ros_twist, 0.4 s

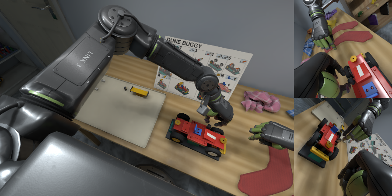R 405 -308 107, 23 21 -95, 19 95 26, 0, tips 21 44 80, 17 48 125, 6 43 75, -10 40 66, -22 39 60. L 397 -142 135, -3 0 -100, 2 100 0, 10, tips 15 -29 124, 15 -65 125, 7 -43 72, -10 -40 65, -22 -40 58. Base. Head 22 55. Camera 90 24 626, 53 22 -82, 38 -93 0

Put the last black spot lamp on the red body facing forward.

right_twist: {linear: {x: 0.000, y: -0.001, z: 0.000}, angular: {x: 0.00, y: 0.00, z: 0.00}}
right_gripper: {position: 0.000}
right_thumb: {thumb_x: 0.000, thumb_y: 0.000, thumb_z: 0.000}
right_index: {index_x: 0.000, index_y: 0.000, index_z: 0.000}
right_middle: {middle_x: 0.000, middle_y: 0.000, middle_z: 0.000}
right_ring: {ring_x: 0.000, ring_y: 0.000, ring_z: 0.000}
right_little: {little_x: 0.000, little_y: 0.000, little_z: 0.000}
left_twist: {linear: {x: 0.028, y: 0.117, z: 0.005}, angular: {x: 0.01, y: -0.06, z: 0.02}}
left_gripper: {position: 0.010}
left_thumb: {thumb_x: 0.000, thumb_y: 0.000, thumb_z: 0.000}
left_index: {index_x: 0.000, index_y: 0.000, index_z: 0.000}
left_middle: {middle_x: 0.000, middle_y: 0.000, middle_z: 0.005}
left_ring: {ring_x: 0.000, ring_y: 0.000, ring_z: 0.000}
left_little: {little_x: 0.000, little_y: 0.002, little_z: 0.005}
cmd_vel: {linear: {x: 0.000, y: 0.000}, angular: {z: 0.000}}
head: {pan: 0.00, tilt: 0.00}
